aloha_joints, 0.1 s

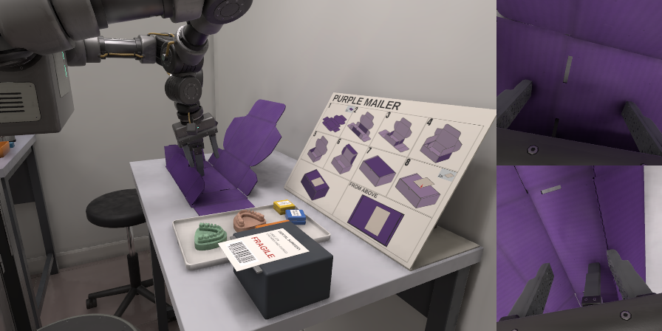R joints 105 6 -119 119 -55 -17 111, 460 -30 80, 27 17 -95, -96 6 -26, 66. L joints 92 11 -113 107 -69 -9 4, 466 92 16, 9 0 -100, 0 -100 0, 110. Torso joints 703. Base. Camera 221 -893 330, 39 87 -29, 92 -40 0
[1.605, 0.196, -1.965, 1.865, -1.199, -0.164, 0.077, 1.00, 1.835, 0.102, -2.075, 2.069, -0.954, -0.299, 1.930, 0.60, 0.703, 0.000, 0.000, 0.000]

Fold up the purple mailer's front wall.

[1.596, 0.174, -1.978, 1.841, -1.208, -0.162, 0.075, 1.00, 1.848, 0.318, -2.087, 2.132, -0.839, -0.281, 1.741, 0.63, 0.701, 0.000, 0.000, 0.000]
